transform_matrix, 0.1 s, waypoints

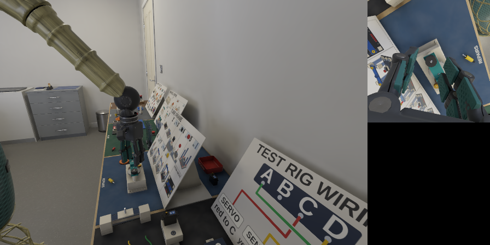R 581 -243 152, -1 -1 -100, -46 89 0, 46. Camera 357 -850 520, 58 74 -34, 79 -61 1
matrix: -0.887 -0.461 -0.006 0.581 -0.461 0.887 -0.006 -0.243 0.008 -0.002 -1.000 0.152; gripper: 0.046

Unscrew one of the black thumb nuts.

matrix: -0.938 -0.347 -0.010 0.583 -0.347 0.938 -0.005 -0.234 0.012 -0.001 -1.000 0.148
